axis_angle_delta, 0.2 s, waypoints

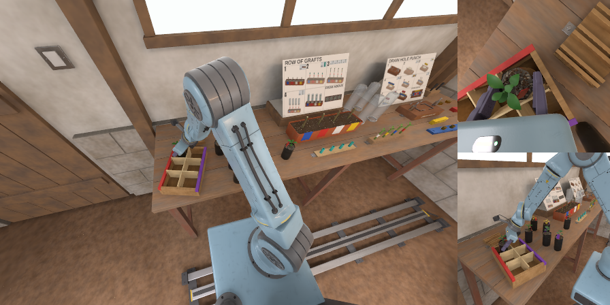R 549 269 87, 37 47 -80, 80 -60 1, 56. Camera 15 167 634, 62 -15 -77, -23 -97 0

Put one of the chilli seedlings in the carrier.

position: 0.1 -0.4 1.0; rotation: 0.88 0.48 -0.01 0.1; gripper: 5.5
